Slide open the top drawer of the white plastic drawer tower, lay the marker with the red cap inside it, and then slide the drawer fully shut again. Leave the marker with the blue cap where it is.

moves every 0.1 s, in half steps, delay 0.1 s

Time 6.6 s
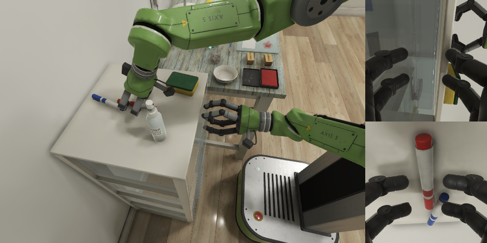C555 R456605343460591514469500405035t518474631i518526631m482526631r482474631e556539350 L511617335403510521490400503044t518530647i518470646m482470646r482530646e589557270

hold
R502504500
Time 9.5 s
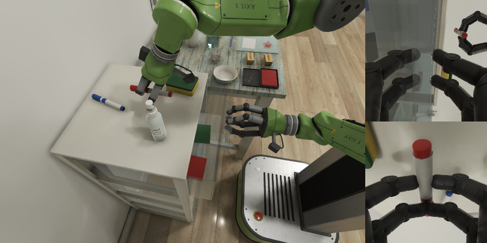C555 R472595344459590513469500405010t518486630i518512630m482506630r482494630e573544353 L530617331403509521491400502013t518513644i518485646m482485646r482513644e591556264

R614504495500498498500 L587502481
R614504499500496498500 L582502482
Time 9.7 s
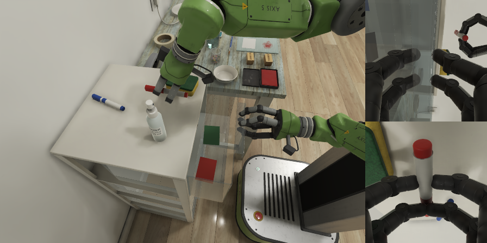C555 R483595343459590513469500405010t518486630i518512630m482506630r482494630e583548354 L539617329403509521492400502013t518513644i518485646m482485646r482514644e590556264

R614506505502496498500 L566502486
R614506509500494498500 L548502489
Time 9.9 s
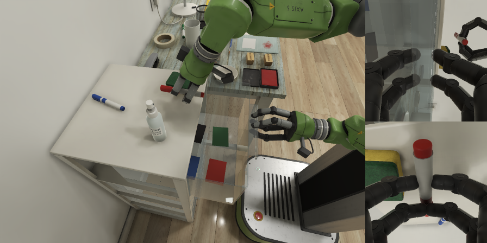C555 R495595343459590512470500404010t518486630i518512630m482506630r482494630e594550356 L548617327403508521492400502013t518514644i518485646m482485646r482514644e591556264

R612508511500494498500e561506518 L528502493e506486512
R610508513500494496500
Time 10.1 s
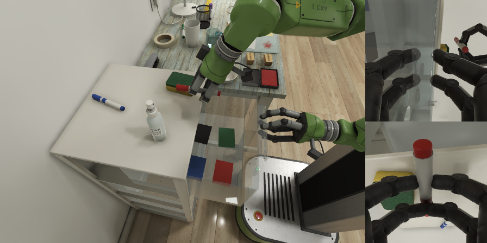C555 R507596344459590512472500404010t518486630i518512630m482506630r482494630e605551359 L553617326403508521492400502013t518514644i518485646m482485646r482514644e591556265

R610508513500492498500
R604508511500492498500
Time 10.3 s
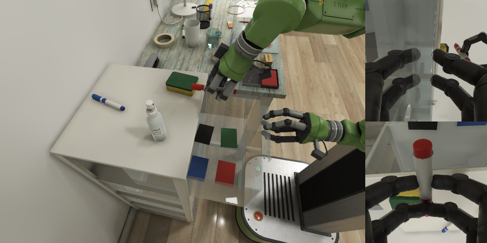C555 R518596345460591511474500403010t518486630i518512630m482506630r482494630e615552362 L554617326403508521492400502012t518514644i518485646m482485646r482514644e592554267

R582506510
R558504506500496498500
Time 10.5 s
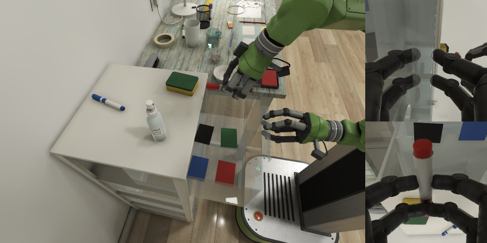C555 R529597347460591509477500403010t518486630i518512630m482506630r482494630e626551366 L554617326403508521492400502012t518514644i518485646m482485646r482514644e592554267

R532504503
Rt500509495i500484491m500487492r500513492 Li500528484m500528484r500475488
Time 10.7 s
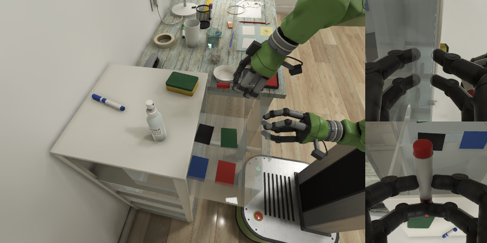C555 R535598347460591509479500402010t518486630i518512630m482506630r482494630e632550369 L554617326403508521492400502012t518514644i518485646m482485646r482514644e592554267

Rt500506498i500490495m500492496r500508496
Rt500506497m500492495
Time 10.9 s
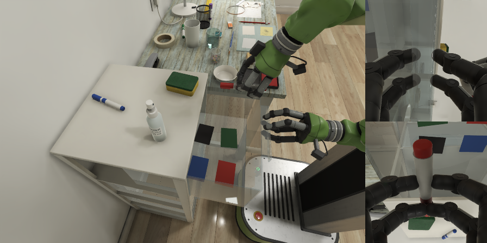C555 R536598348460591508479500402010t518486630i518512630m482506630r482494630e633550369 L554617326403508521492400502012t518514644i518485646m482485645r482514644e592554267

Rr500508495
hold
